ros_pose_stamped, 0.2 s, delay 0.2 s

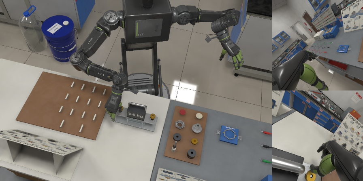R 565 -243 103, 4 6 -100, 84 -55 0, 31, tips 20 18 124, 15 84 125, 6 44 74, -10 40 66, -22 39 60. L 400 421 270, 22 13 -97, -83 -49 -26, 96, tips 15 12 123, 21 -106 124, 4 -106 125, -13 -107 122, -28 -104 102. Base. Camera 1348 -258 1510, -55 9 -83, 13 99 2
right_pose: {position: {x: 0.5646, y: -0.2426, z: 0.1033}, orientation: {x: -0.879, y: -0.475, z: -0.031, w: 0.015}}
right_gripper: {position: 0.0314}
right_thumb: {thumb_x: 0.0200, thumb_y: 0.0176, thumb_z: 0.1241}
right_index: {index_x: 0.0154, index_y: 0.0843, index_z: 0.1249}
right_middle: {middle_x: 0.0061, middle_y: 0.0437, middle_z: 0.0742}
right_ring: {ring_x: -0.0097, ring_y: 0.0399, ring_z: 0.0659}
right_little: {little_x: -0.0215, little_y: 0.0387, little_z: 0.0598}
left_pose: {position: {x: 0.4000, y: 0.4205, z: 0.2699}, orientation: {x: -0.861, y: 0.491, z: -0.064, w: 0.113}}
left_gripper: {position: 0.0960}
left_thumb: {thumb_x: 0.0150, thumb_y: 0.0120, thumb_z: 0.1231}
left_index: {index_x: 0.0211, index_y: -0.1057, index_z: 0.1242}
left_middle: {middle_x: 0.0040, middle_y: -0.1062, middle_z: 0.1253}
left_ring: {ring_x: -0.0125, ring_y: -0.1069, ring_z: 0.1215}
left_little: {little_x: -0.0281, little_y: -0.1044, little_z: 0.1022}
base: {forward: 0.0000, left: 0.0000, turn_left: 0.000}

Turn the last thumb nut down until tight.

right_pose: {position: {x: 0.5585, y: -0.2465, z: 0.1022}, orientation: {x: -0.878, y: -0.478, z: -0.030, w: 0.015}}
right_gripper: {position: 0.0420}
right_thumb: {thumb_x: 0.0106, thumb_y: 0.0065, thumb_z: 0.1233}
right_index: {index_x: 0.0157, index_y: 0.0847, index_z: 0.1249}
right_middle: {middle_x: 0.0060, middle_y: 0.0437, middle_z: 0.0743}
right_ring: {ring_x: -0.0097, ring_y: 0.0399, ring_z: 0.0656}
right_little: {little_x: -0.0213, little_y: 0.0387, little_z: 0.0599}
left_pose: {position: {x: 0.4003, y: 0.4208, z: 0.2697}, orientation: {x: -0.861, y: 0.491, z: -0.064, w: 0.113}}
base: {forward: 0.0000, left: 0.0001, turn_left: 0.000}
